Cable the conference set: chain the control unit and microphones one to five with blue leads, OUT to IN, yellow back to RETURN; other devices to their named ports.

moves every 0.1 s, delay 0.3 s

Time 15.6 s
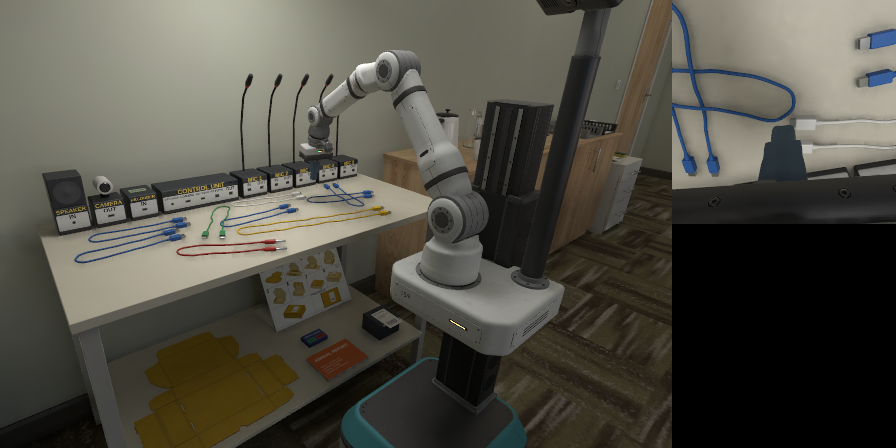C523 R484597603490598515416500447000e542504525

R513454505
R515455505
R517456505
R518457506
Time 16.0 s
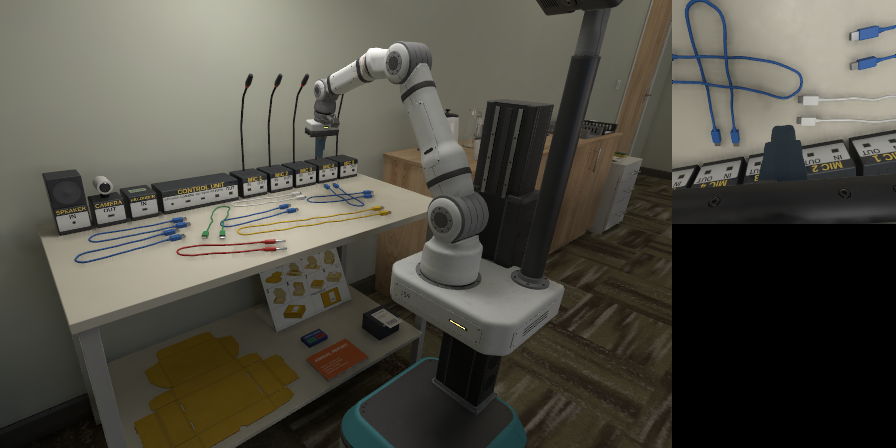C523 R489577605490598515416500446000e547500521

R520457507
R521458507
R523459507
R524460507
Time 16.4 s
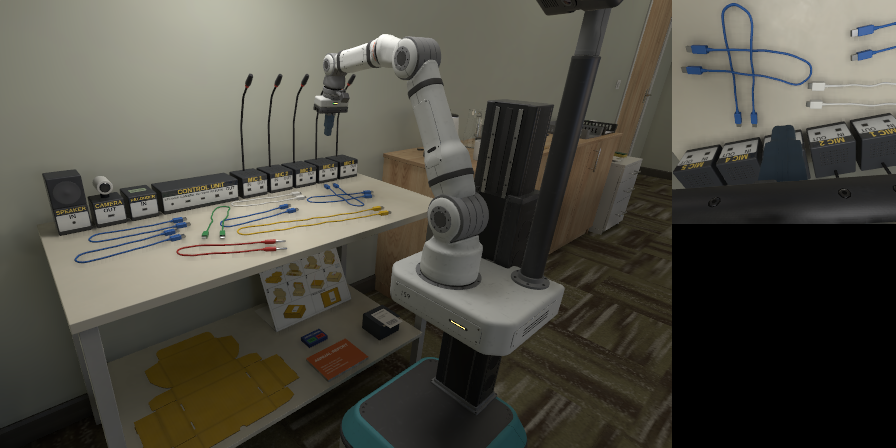C523 R496558607490598515416500446000e551498520

R524462507
R519469506
R513478505
R507489503
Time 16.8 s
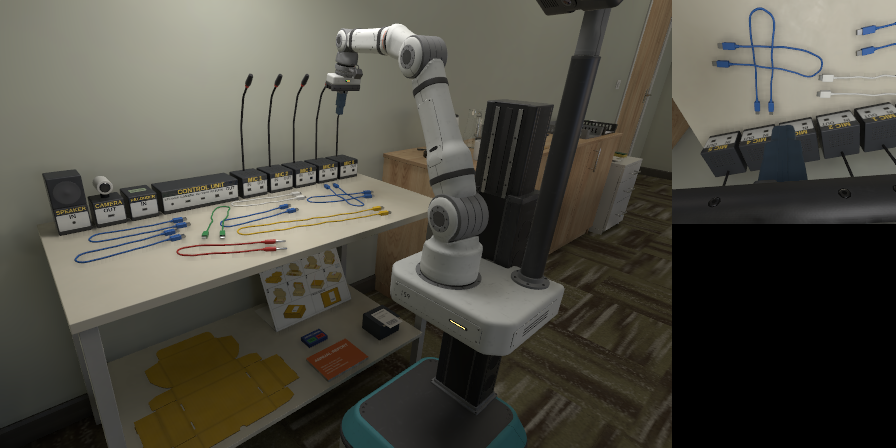C523 R507541611490598515415500447000e555497520

hold
hold
hold
hold
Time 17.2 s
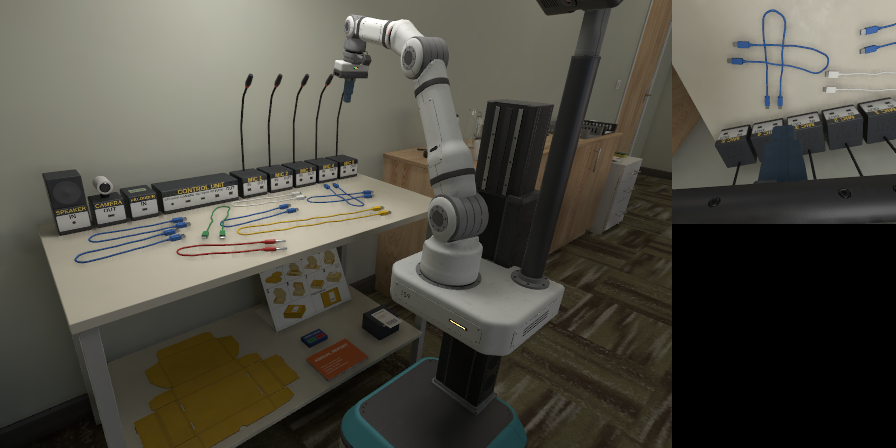C523 R510535612490598515415500447000e556498522

R494512498500500500519
R488526496500499500500
R483539494
R480546494500498500500
R478550493
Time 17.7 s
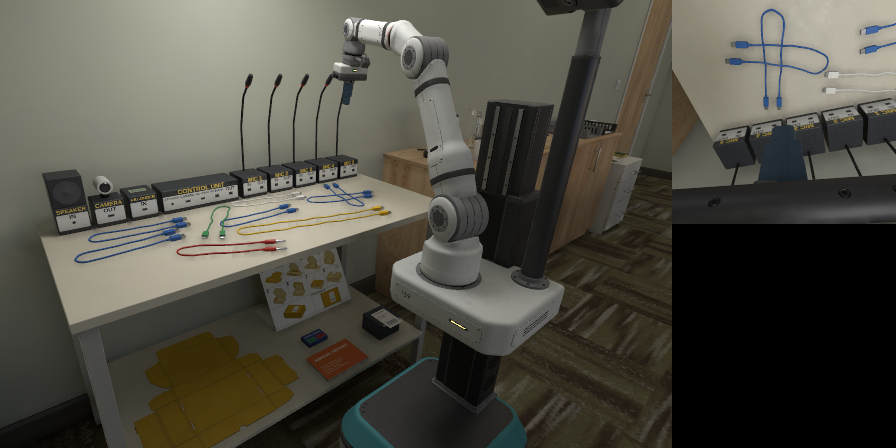C523 R508541611490598515416500446000e555497521

R478551493500498500500
R478550493500498500500
R478550493500498500500
R477551493500498500500
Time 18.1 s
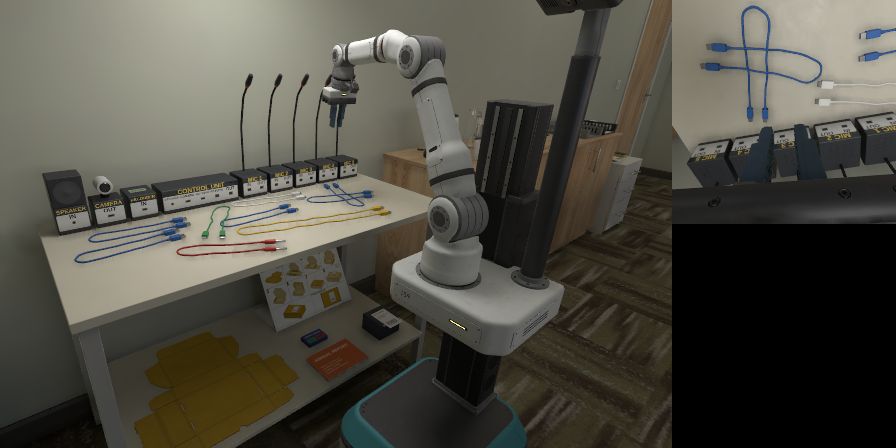C523 R499562608490599514417500444019e552498520

R477550492500498500500
R478551492500498500500
R478550493500498501500
R479549494
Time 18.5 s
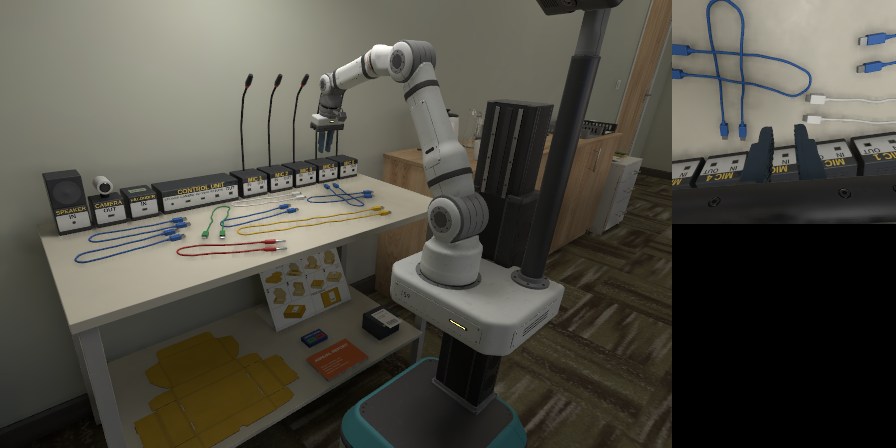C523 R489584605490599514419500441019e546501523

R482547494500499500500
R488538496
R494527498500499500500
R498513499
